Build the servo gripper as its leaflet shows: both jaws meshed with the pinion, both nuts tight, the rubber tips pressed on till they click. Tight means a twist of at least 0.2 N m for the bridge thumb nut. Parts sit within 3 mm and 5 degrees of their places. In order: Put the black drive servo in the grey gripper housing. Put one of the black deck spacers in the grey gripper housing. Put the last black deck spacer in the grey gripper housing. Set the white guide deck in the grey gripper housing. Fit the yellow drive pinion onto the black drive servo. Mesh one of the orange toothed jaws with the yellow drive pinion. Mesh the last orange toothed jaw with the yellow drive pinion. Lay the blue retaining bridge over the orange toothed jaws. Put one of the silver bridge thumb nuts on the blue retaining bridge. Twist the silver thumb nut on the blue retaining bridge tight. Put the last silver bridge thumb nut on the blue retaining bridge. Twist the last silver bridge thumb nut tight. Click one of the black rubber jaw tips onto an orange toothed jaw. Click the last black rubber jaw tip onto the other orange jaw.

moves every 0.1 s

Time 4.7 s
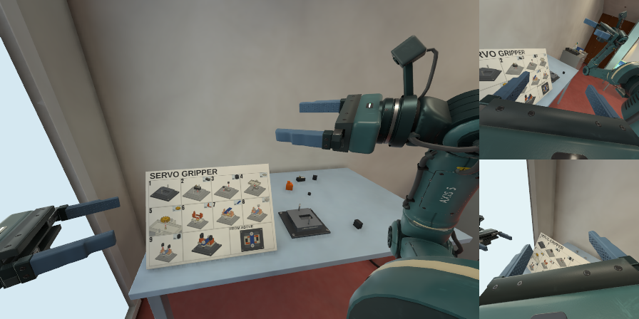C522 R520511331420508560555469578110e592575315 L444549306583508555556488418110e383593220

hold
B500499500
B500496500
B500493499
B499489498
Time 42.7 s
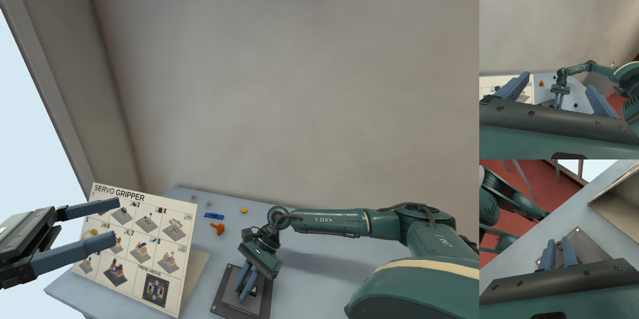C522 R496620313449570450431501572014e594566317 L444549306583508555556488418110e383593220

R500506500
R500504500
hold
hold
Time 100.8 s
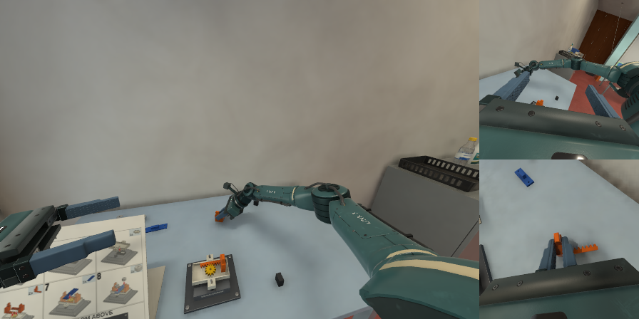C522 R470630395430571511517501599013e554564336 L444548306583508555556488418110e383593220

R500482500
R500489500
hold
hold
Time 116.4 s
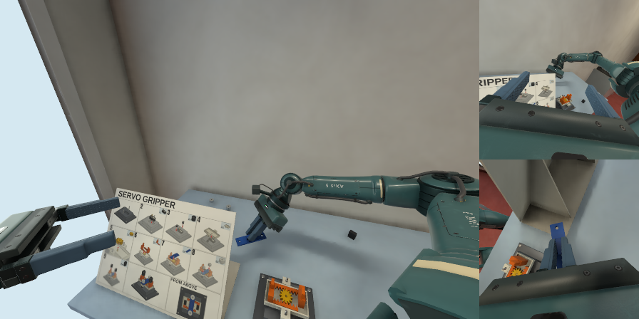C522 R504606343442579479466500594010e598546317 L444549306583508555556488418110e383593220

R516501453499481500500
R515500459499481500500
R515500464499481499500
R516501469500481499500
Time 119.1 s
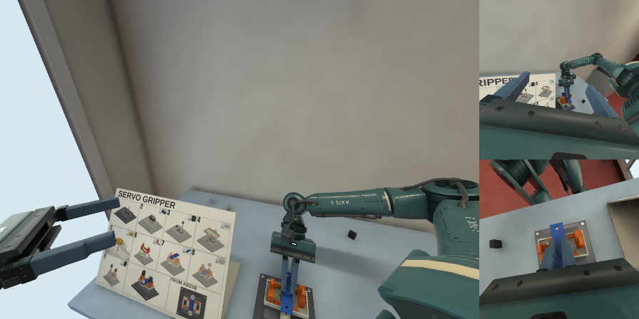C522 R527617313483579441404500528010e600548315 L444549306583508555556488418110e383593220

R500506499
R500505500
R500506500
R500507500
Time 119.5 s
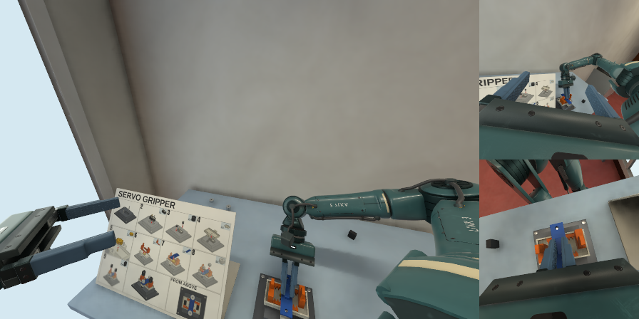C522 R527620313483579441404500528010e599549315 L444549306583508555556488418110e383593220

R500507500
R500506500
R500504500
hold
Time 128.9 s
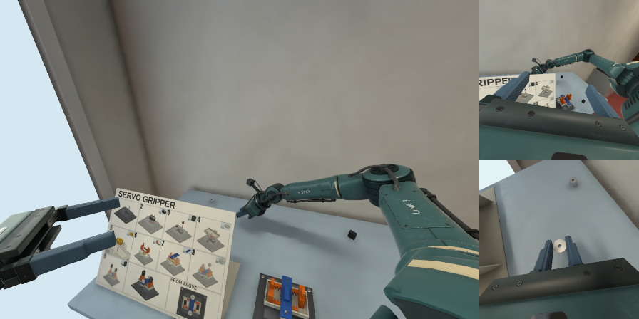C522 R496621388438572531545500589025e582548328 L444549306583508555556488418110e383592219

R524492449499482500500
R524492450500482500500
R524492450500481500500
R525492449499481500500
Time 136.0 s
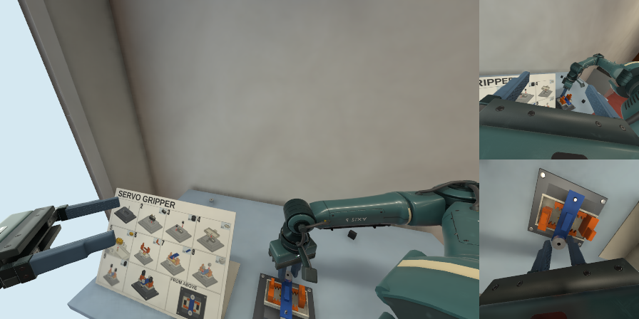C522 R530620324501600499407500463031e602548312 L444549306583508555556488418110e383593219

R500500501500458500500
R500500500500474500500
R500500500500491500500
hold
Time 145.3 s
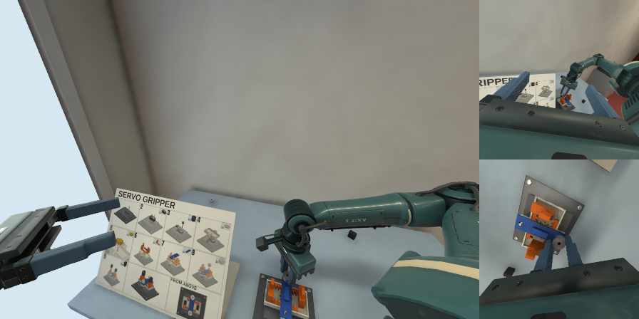C522 R530620325501600499474501597024e602549312 L444549306583508555556488418110e383593219

R499500500500553500500
R500500500500553500500
R500500500500553500500
R499500500500553500500
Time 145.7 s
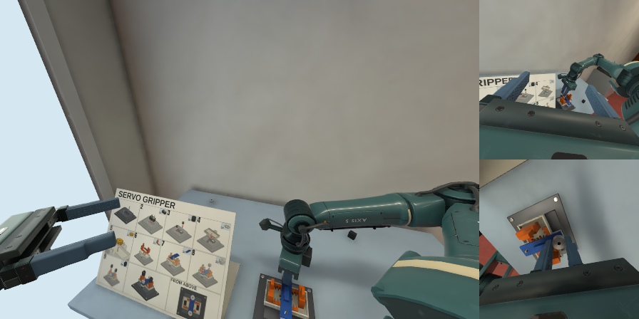C522 R530620324501600499552500585024e602549312 L444549306583508555556488418110e383593219

R499500500500553500500
R499500500500552500500
R500500500500552500500e500498501
R500500500500552500500
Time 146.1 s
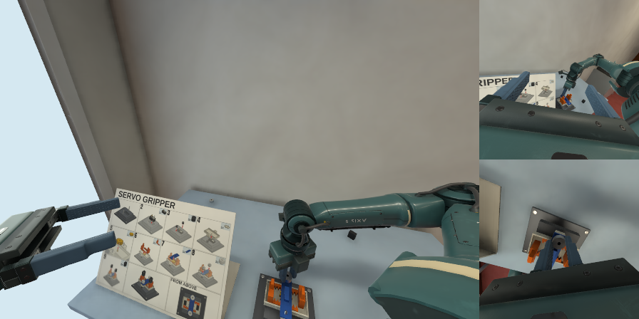C522 R530620324501600499598500522024e602549312 L444549306583508555556488418110e383593219

R500500500500553500500
R500500500500553500500
R500500500500553500500
R500500500500552500500
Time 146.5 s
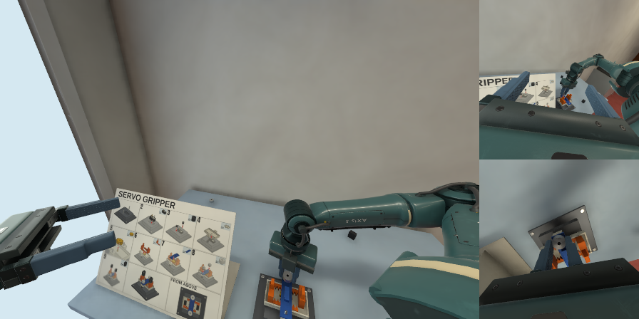C522 R530620324500600499583499444024e602549312 L444549306583508555556488418110e383593219

R500500500500552500500
R500500500500553500500
R500500500500550500500e499498502
R500500500500530500500
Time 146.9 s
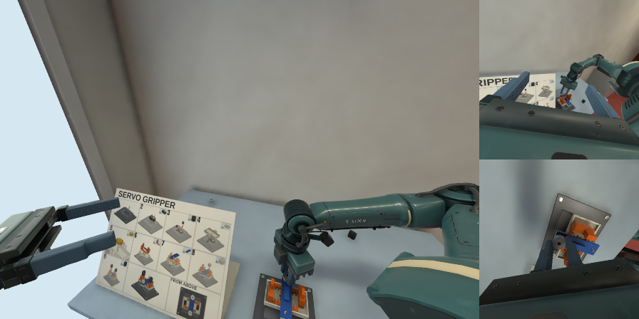C522 R530620325500600499519499402024e602549312 L444549306583508555556488418110e383593219

R500500500500510500500
hold
hold
R500500500500500500510
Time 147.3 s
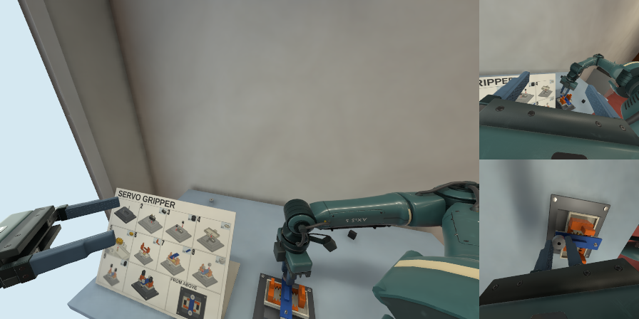C522 R530620325500600499510499401024e602549312 L444548306583508555556488418110e383592220

R500500500500500500507
hold
hold
R500500500500496500500
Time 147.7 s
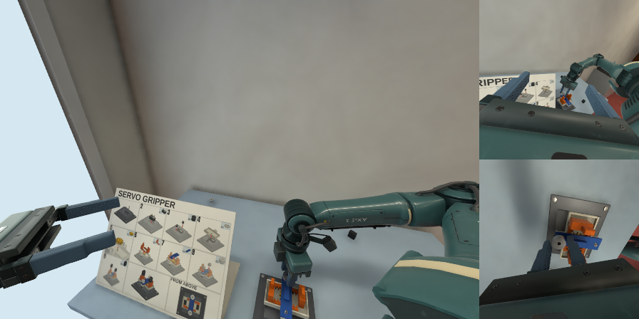C522 R530620325500600499510499401031e602549312 L444548306583508555556488418110e383592220

R500500500500477500500
R500500500500458500500
R500500500500449500500
R500500500500448500500
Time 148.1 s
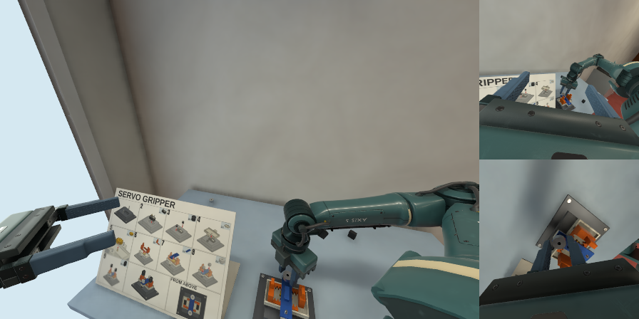C522 R530620324500600499560499420031e602549312 L444548306583508555556488418110e383593220

R500500500500448500500
R500500500500447500500
R500500500500447500500e499497502
R500500500500447500500
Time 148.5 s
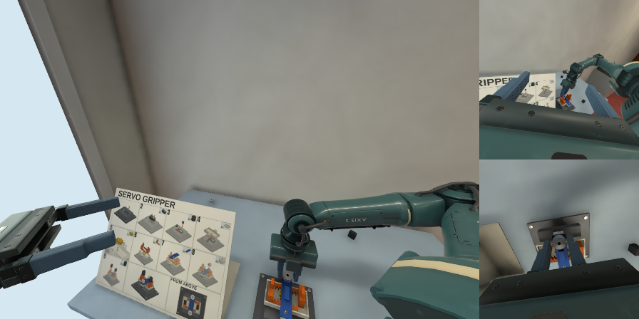C522 R530620324501600499599499488031e602549312 L444549306583508555556488418110e383593220

R500500500500448500500
R500500500500448500500
R500500500500447500500
R500500500500447500500
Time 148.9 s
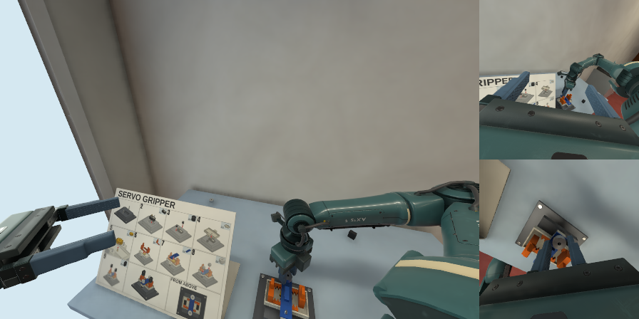C522 R530620324501600499578500563031e602549312 L444549306583508555556488418110e383593219

R500500500500447501500
R500500500500448501500
R500500500500448500500
R500500500500447500500e499497502
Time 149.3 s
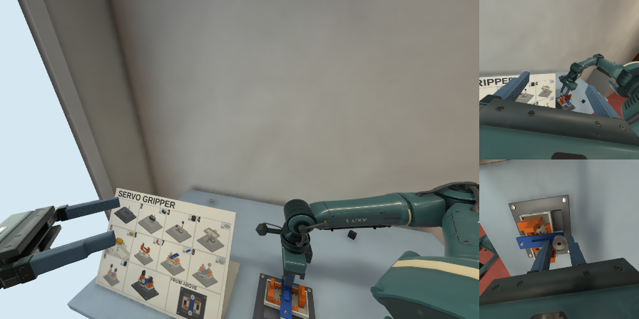C522 R530620324500600499508501600031e602549312 L444549306583508555556488418110e383593220

R500500500500447500500
R500500500500447500500
R500500500500448500500
R500500500500448500500
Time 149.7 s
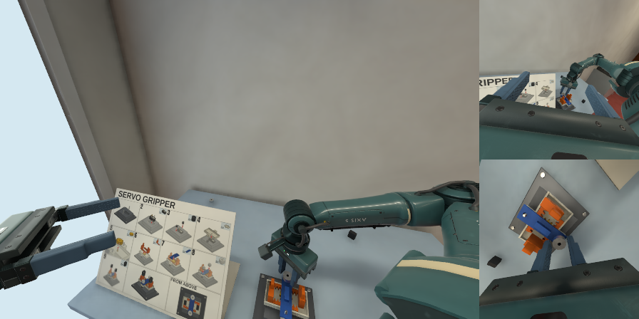C522 R530620324501600499434501575031e602548312 L444549306583508555556488418110e383593219

R500500500500447500500
R500500500500447500500
R500500500500447500500
R500500500500447500500e500497502
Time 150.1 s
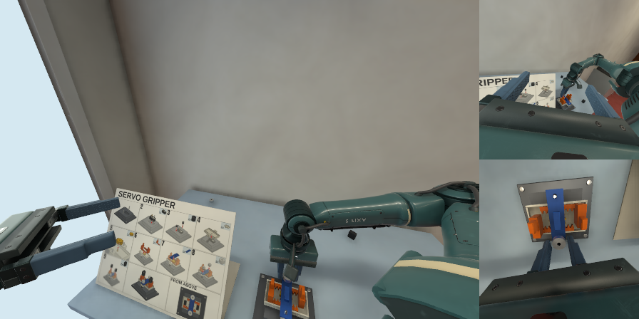C522 R530620324501600499400501504031e602549312 L444549306583508555556488418110e383593219

R500500500500448500500
R500499500500451500500
R501500500500470500500
R500500500500490500500
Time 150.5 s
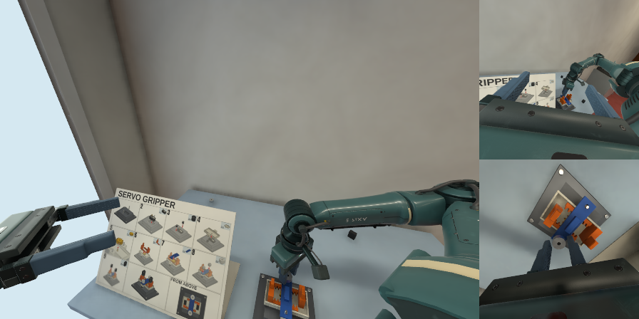C522 R530620324500600499418500442031e602548312 L444549306583508555556488418110e383593219

hold
R500500500500500500481
hold
hold
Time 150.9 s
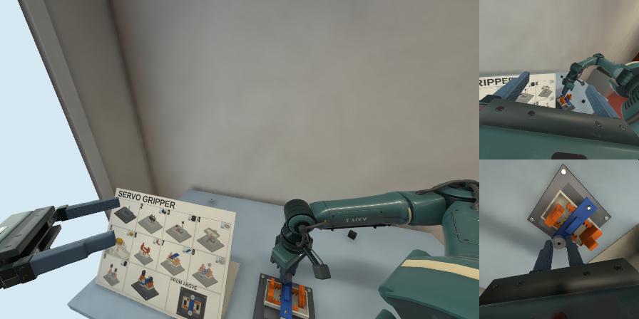C522 R530620325500600499419500441025e602548312 L444549306583508555556488418110e383593219

hold
hold
hold
R500500500500522500500
R500500500500545500500
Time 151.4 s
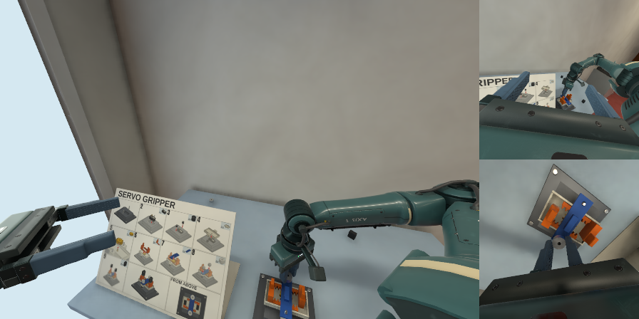C522 R530620325500600499408500461024e602548312 L444549306583508555556488418110e383593219

R500500500500552500500
R500500500499552500500
R500500500499553500500
R500500500500553500500e499498502
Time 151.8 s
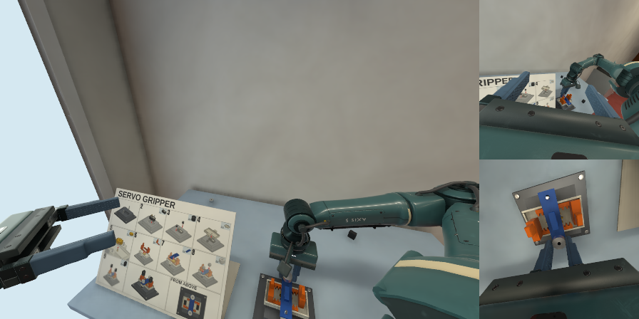C522 R530620325500600499408501539024e602549312 L444549306583508555556488418110e383593219

R500500500500553499500
R500500500500553499500
R500500500500553500500
R500500500500553500500
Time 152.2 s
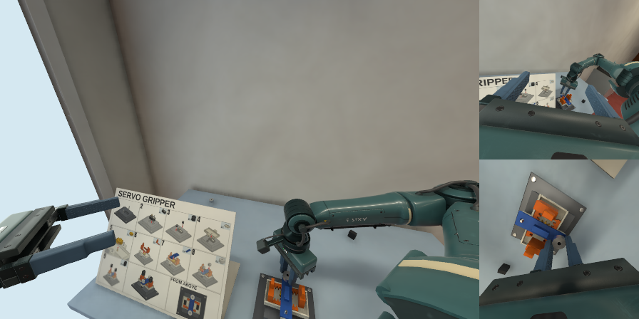C522 R530620325500600499465501594024e602548312 L444548306583508555556488418110e383593220

R500500500500552500500
R500500500500552500500
R500500500500553500500
R500500500500553500500e499498502
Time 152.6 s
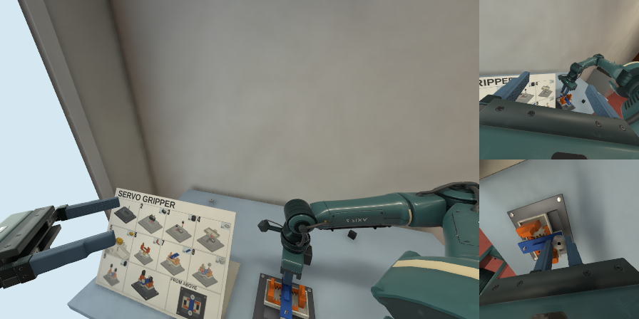C522 R530620324500600499543501590024e602549312 L444548306583508555556488418110e383592220

R500500500500553500500
R500500500500552500500
R500500500499552500500
R500500500499553500500
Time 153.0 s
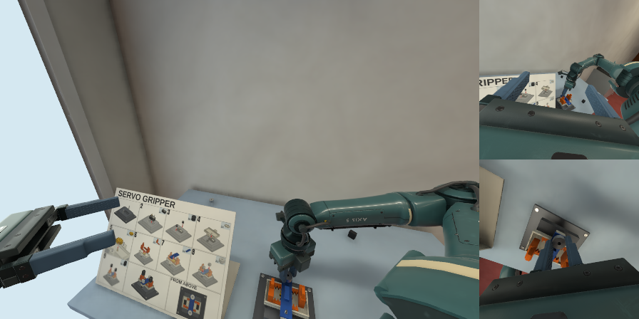C522 R530620324500600499595500532024e602548312 L444548306583508555556488418110e383592220

R500500500500553500500
R500500500500553500500
R500500500500553500500
R500500500500552500500e498498502
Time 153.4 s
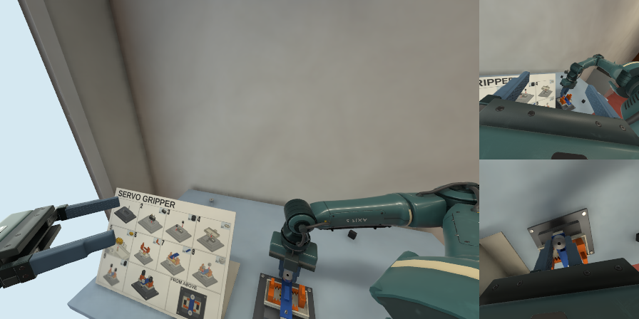C522 R530620324500600499588499453024e602549312 L444548306583508555556488418110e383592220

R500500500500553500500
R500500500500552500500
R500500500500553500500
R500500500500549500500
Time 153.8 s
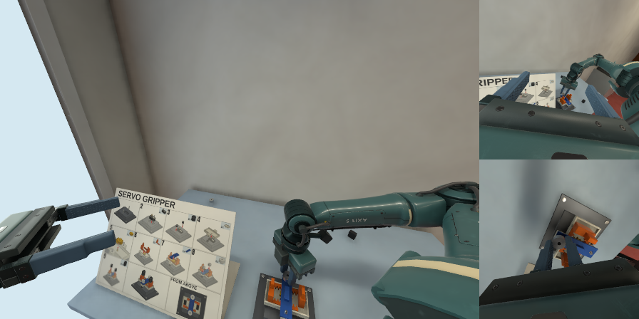C522 R530620324500600499528499404024e602549312 L444548306583508555556488418110e383592220

R500500500500530500500
R500500500500511500500
hold
hold
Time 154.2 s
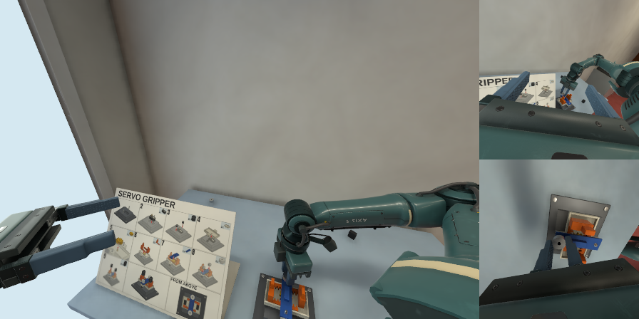C522 R530620325500600500510499401024e602549312 L444548306583508555556488418110e383593220

R500500500500499500510
R500500500500499500507
hold
hold
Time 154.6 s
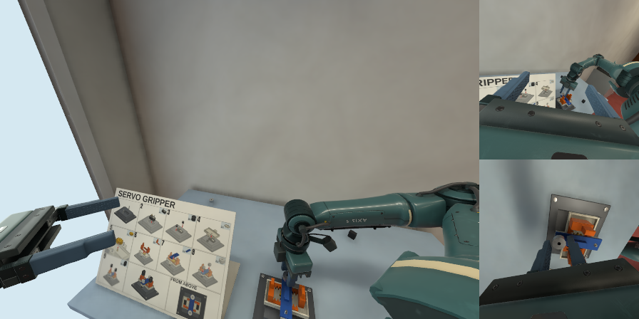C522 R530620324500600499511499401031e602549312 L444548306583508555556488418110e383593220

R500500500500497500500
R500500500500478500500
R500500500500458500500
R500500500500449500500
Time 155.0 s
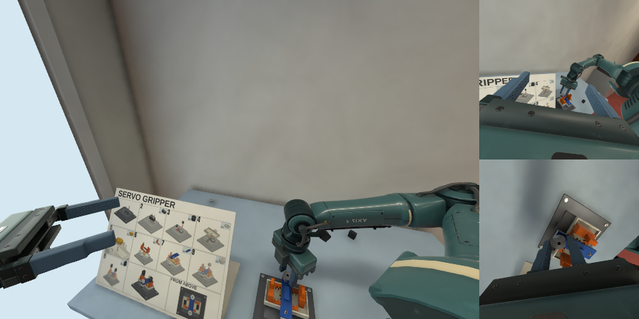C522 R530620324500600499552499414031e602549312 L444548306583508555556488418110e383593220

R500500500500447500500e499497502
R500500500500447500500
R500500500500448500500
R500501500500447500500
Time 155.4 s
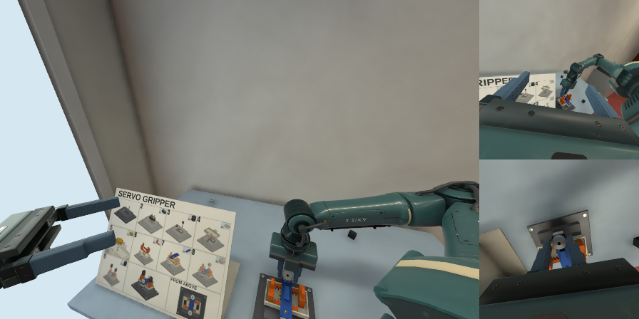C522 R530620324500600499598499478031e602549312 L444549306583508555556488418110e383593220

R500500500500447500500
R500500500500448500500
R500500500500448500500
R500500500500447500500
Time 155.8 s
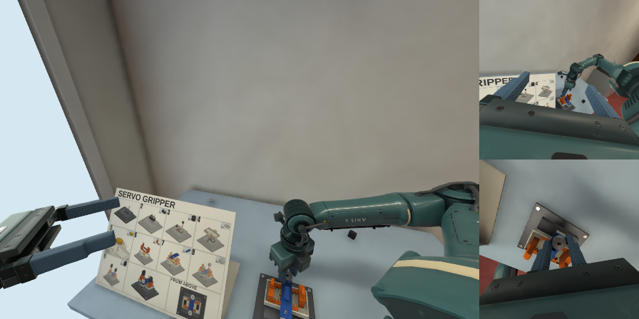C522 R530620325501600499583500555031e602549312 L444549306583508555556488418110e383593220

R500500500500447500500
R500500500500447500500e499497502
R500500500500448500500
R500499500500448501500
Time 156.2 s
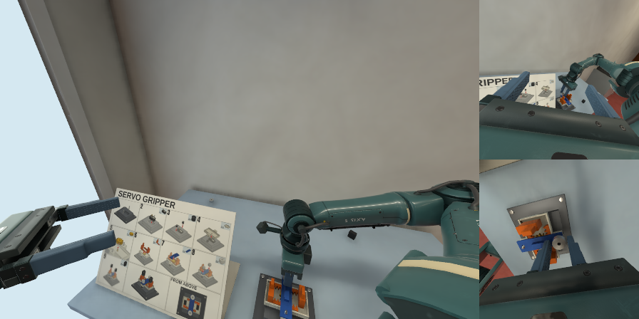C522 R530620325501600499518501598031e602548312 L444549306583508555556488418110e383593219

R500500500499447500500
R500500500500448500500
R500500500500448500500
R500500500500448500500
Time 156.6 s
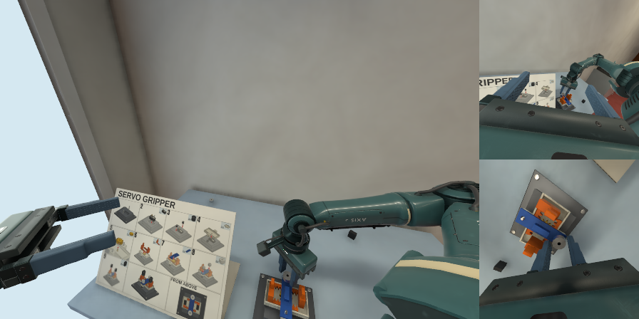C522 R530620324501600499442501581031e602549312 L444549306583508555556488418110e383593220

R500500500500447500500
R500500500500447500500e500497501
R500500500500447500500
R500500500500448500500
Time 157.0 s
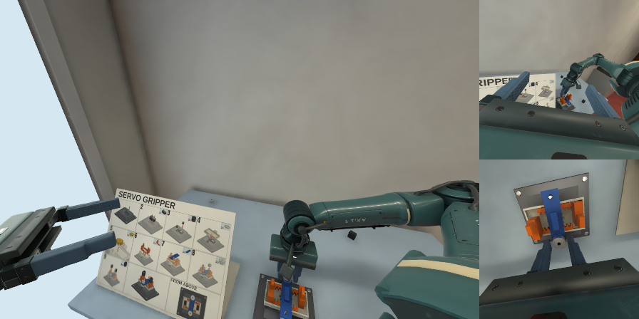C522 R530621324501600499401501514031e602548312 L444549306583508555556488418110e383593219

R500500500499448500500
R500500500499448500500
R500500500500451500500
R500500500500470500500
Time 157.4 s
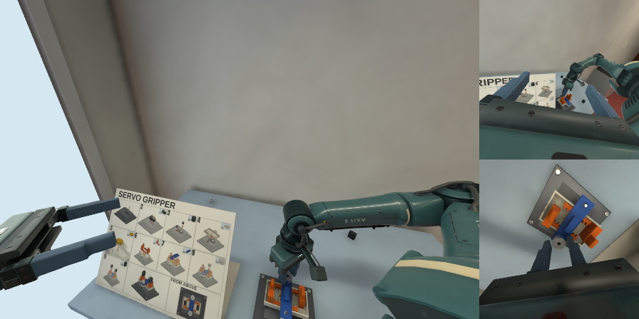C522 R530621324501600499417500444031e602549312 L444549306583508555556488418110e383593219

R500500500500489500500
hold
R500500500500500500481
hold
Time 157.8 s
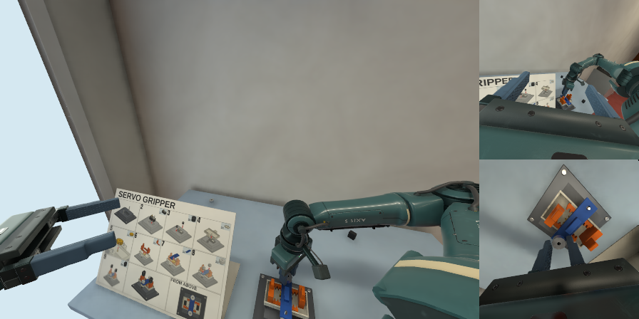C522 R530621324501600499420500440025e602549312 L444549306583508555556488418110e383593219

hold
hold
hold
hold
R500500500500523500500
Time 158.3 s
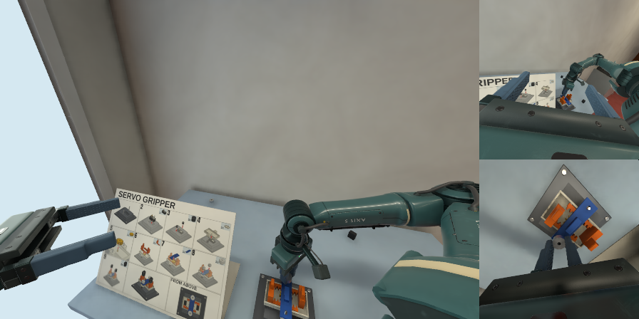C522 R530621325501600499417500444023e602549312 L444549306583508555556488418110e383593219

R500500500500545500500
R500500500500552500500e500498501
R500500500500553500500
R500500500500553500500
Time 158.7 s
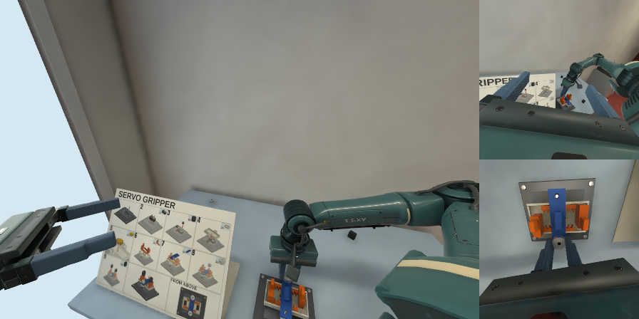C522 R530621325501600499402501520023e602548312 L444549306583508555556488418110e383593219

R500500500500553500500
R500500500500552499500
R500500500500552499500
R500500500500552500500
